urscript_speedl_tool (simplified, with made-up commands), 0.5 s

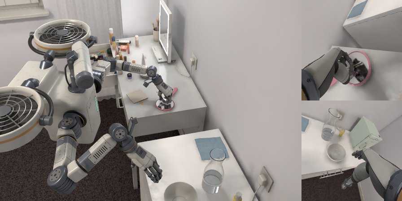R -28 1000 725, -1 100 0, 92 1 -40, 96, tips 15 -12 123, 21 106 124, 4 106 125, -13 107 122, -28 104 102. L 80 1244 1413, 0 100 0, -86 0 52, 0, tips 17 -38 106, 19 -51 108, 7 -45 65, -10 -43 57, -22 -41 52. Camera 1258, -1 65 76, 100 1 0

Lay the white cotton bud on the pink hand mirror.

right: speedl(in_tool([0.000, 0.000, 0.000, 0.00, 0.00, 0.00]), a=5)
right: rq_move(0)
right: set_thumb([0.000, 0.000, 0.000])
right: set_index([0.000, 0.000, 0.000])
right: set_middle([0.000, 0.000, 0.000])
right: set_ring([0.000, 0.000, 0.000])
right: set_little([0.000, 0.000, 0.000])
left: speedl(in_tool([0.000, 0.000, 0.005, 0.00, 0.00, 0.00]), a=5)
left: rq_move(253)
left: set_thumb([-0.001, 0.009, 0.003])
left: set_index([-0.001, -0.009, 0.005])
left: set_middle([0.000, 0.000, 0.000])
left: set_ring([0.000, 0.000, 0.000])
left: set_little([0.000, 0.000, 0.000])
